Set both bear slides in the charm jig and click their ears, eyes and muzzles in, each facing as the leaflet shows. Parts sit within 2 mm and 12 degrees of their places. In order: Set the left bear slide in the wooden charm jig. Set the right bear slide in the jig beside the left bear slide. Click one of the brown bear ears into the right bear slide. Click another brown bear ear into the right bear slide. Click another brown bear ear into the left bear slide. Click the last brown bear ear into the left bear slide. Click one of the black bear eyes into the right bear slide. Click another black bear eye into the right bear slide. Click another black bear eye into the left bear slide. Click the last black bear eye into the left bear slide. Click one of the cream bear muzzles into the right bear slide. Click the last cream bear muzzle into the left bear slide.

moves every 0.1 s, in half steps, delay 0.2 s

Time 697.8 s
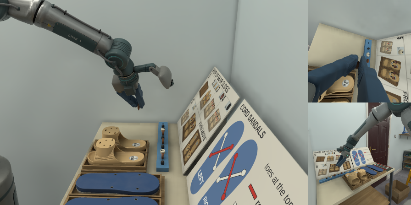C519 R483591498524584548597481484006e379495455

R429508412
R450516439498500499500
R472520465
R487516486
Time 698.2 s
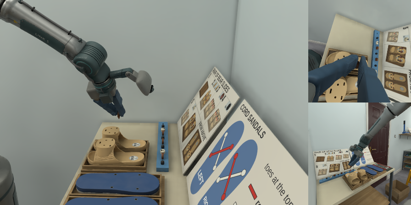C519 R468592478525584547597480484006e367491450

hold
R496498499
hold
R498498501
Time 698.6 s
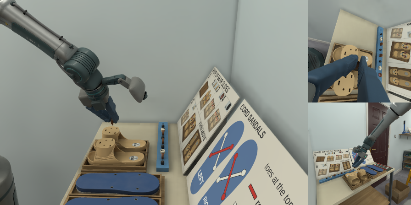C519 R466594475525585547597480484006e367491449

R499500512
R501504525
R503508540
R503510549
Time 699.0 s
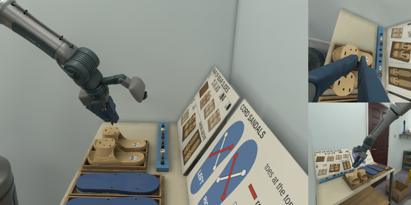C519 R466595477525585547597480484006e368492450

R503514549
R502518540
R502524523
R499524510
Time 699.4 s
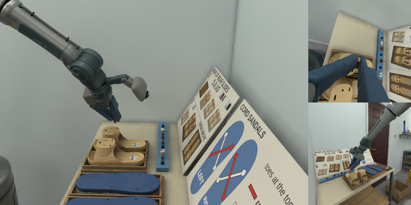C519 R467598486525585547597480485006e371492452

R498520501
R496514499
R498510499
R498508499
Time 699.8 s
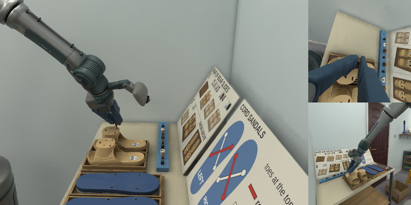C519 R467603488525585547597480485006e374493453

R498508499
R498506499
hold
hold
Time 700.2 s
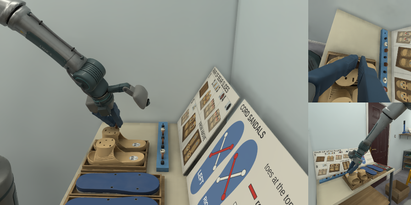C519 R467605488525585547597480485006e375494453

R498498499
hold
hold
R498498501
R498498501500500500507
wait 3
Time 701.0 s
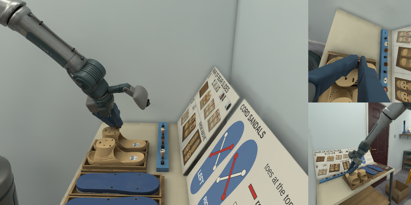C519 R468605488525585547597480485006e375494453

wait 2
R498494501
R498484501
R498474499
R498464499
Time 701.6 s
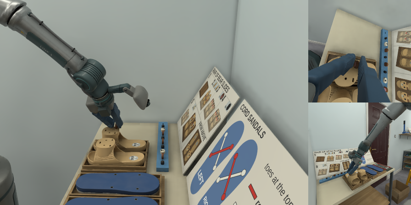C519 R468604488525585547597480485013e374493453

R508460502
R526460509
R554474515499500502500
R587494524501500504500
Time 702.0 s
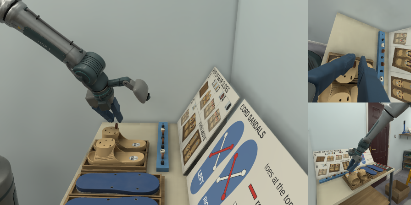C519 R469598489525585547597480484013e372493453

R609514528501498504500
R614530529501498504500
R609538528501500504500
R595546526
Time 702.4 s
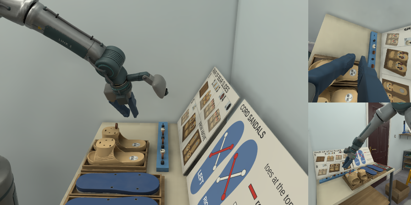C519 R488598494522586547598483485013e392501455

R573548520502502501500
R546540515
R523526508
R507510504
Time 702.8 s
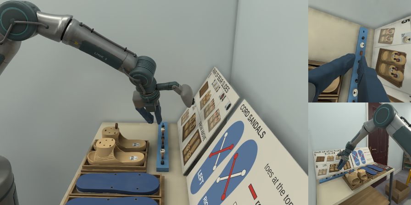C519 R506608498519586547598487485013e408513458

R500500500
hold
hold
R500502515
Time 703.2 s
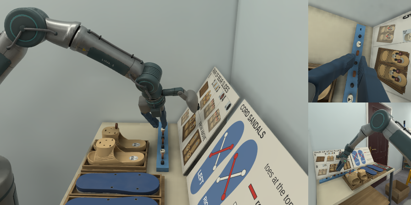C519 R508610499520586547598486485013e410514458

R504508530
R506516545
R508520546
R505524535
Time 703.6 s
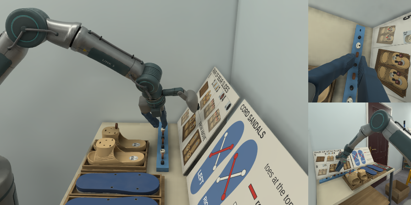C519 R509612503520586547598486484013e411516461

R502526517
R498526506
R499524502
R498520501
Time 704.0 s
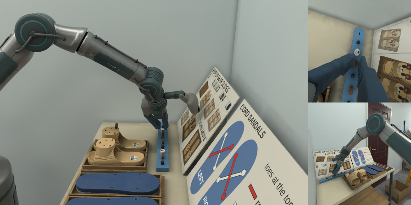C519 R510618509520586547598486485013e414519463

R498512501
R498504501
hold
hold
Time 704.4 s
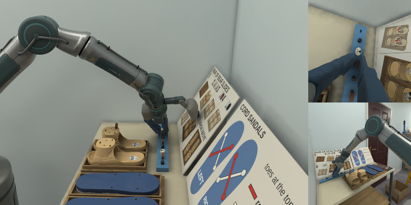C519 R511622509520586547598486485013e415520463

R498496499500500500493
hold
hold
hold
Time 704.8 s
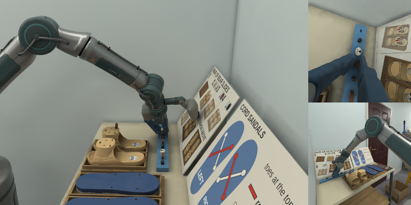C519 R511622509520586548598486485007e415520463

hold
hold
R496492501
R496486501
R496482501
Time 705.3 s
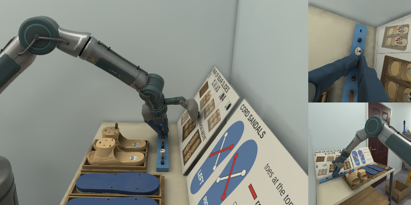C519 R511622509520586548598486485006e415520463

R498480499
R498468499
R496452499498496499500
R488428497496482499500
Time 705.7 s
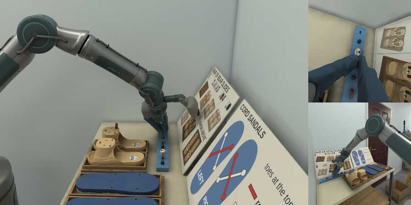C519 R510618509520586547598486485006e414519463

R479412494492464498500
R466416487484440498500
R457432484481422495500
R453452481481414493500
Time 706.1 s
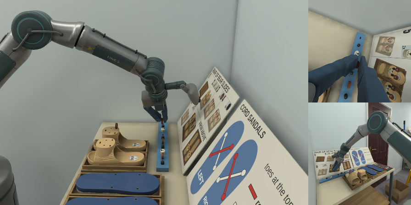C519 R509606508515587547599485497006e411516462

R451464480484412491500
R451474480486410490500
R451480480491410489500
R451486480496410491500
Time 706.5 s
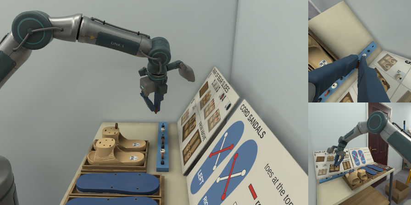C519 R499594503492593535578483560006e412517464

R451490480498410493500
R451492480501410496500
R451492480502408501500
R452494479501408504500
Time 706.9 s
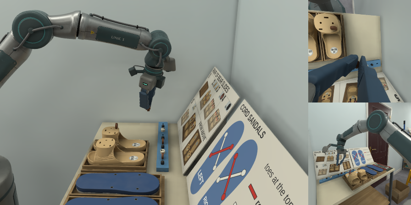C519 R490592499480595523524483595006e411516465

R451496480500408508500
R451498480497406512500
R451498480492404514500
R450500480488404515500
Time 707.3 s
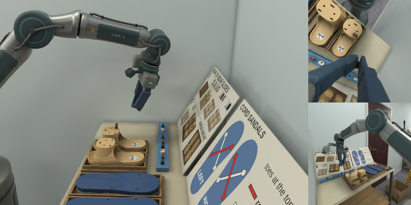C519 R482591495468594508469482593006e411517467

R450502480486406515500
R453506481484412514500
R459508483483420510500
R470512490486442506500
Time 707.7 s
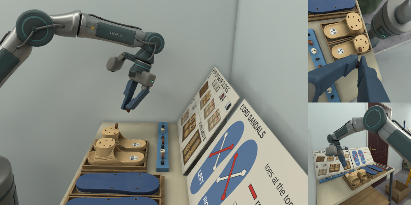C519 R471591490465590473414481548006e405514475

R479512494491464504500
hold
R497502497498496499500
hold
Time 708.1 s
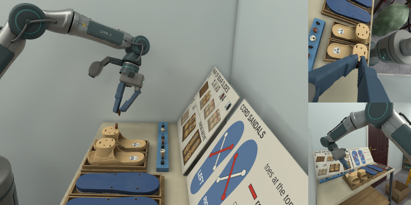C519 R466594488475585454403479515006e400511479

hold
R495500486
R493504471
R492506454
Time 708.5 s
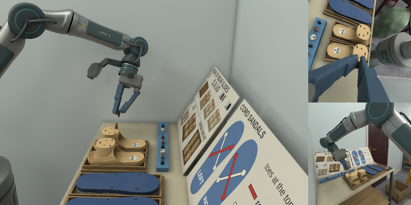C519 R466594488475585453403480515006e400511478

R490508445
R489508443
R490512447
R495518465
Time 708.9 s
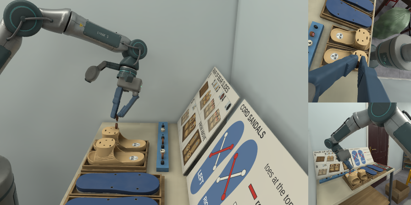C519 R465596478475585454403480515006e398508473

R496526484
R499524498
R498518501
R498512501
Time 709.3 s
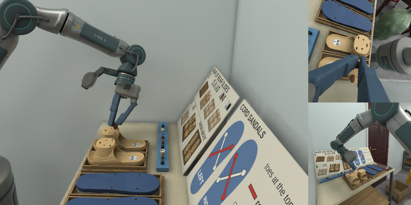C519 R464600472475585454403480515006e398508471

R496510499
R498508499
R498508499
hold
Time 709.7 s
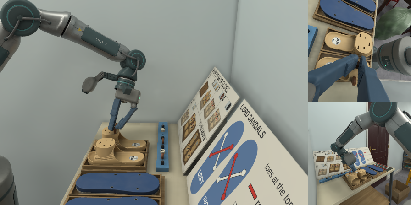C519 R464604472475585453403480515006e399509472

hold
hold
R496500501
R493498502500498500507
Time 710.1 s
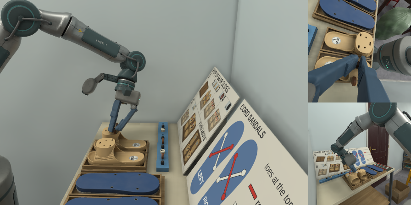C519 R464604472475585453403480515006e400509472

hold
hold
hold
R498494501
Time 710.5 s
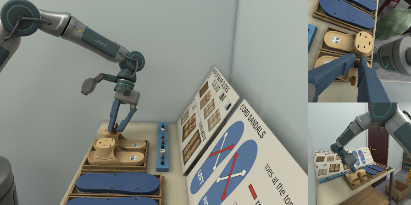C519 R464605472476585453403480514013e399508472

R498484501
R496474501
R496464499
R500460500500506500500
R508464502502524499500
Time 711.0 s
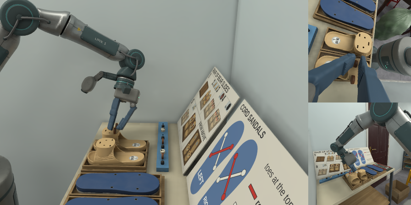C519 R463601473475585453403480514013e398507472

R515472504505544497500
R528480505507566496500
R536488506507584496500
R538496506508592494500
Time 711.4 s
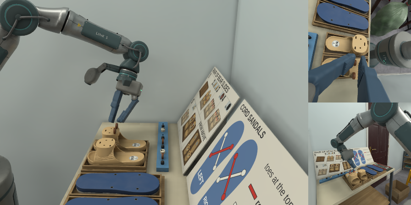C519 R466595473468586462408481535013e402510469

R538500506506594493500
R535502508504594493500
R537504508502594494500
R537504508500594494500
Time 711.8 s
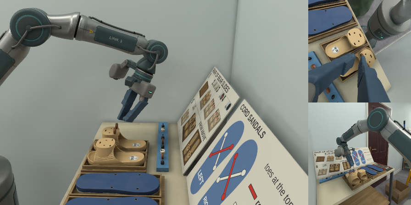C519 R474594475456589492448482583013e412517462

R537508508499592496500
R537508508499592498500
R537510508500592500500
R537510508499592502500
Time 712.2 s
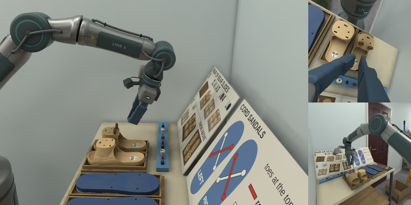C519 R482596476463591520510483598013e413517455

R540512507501592504500
R541512509503592505500
R542514507505592505500
R543518508507590504500
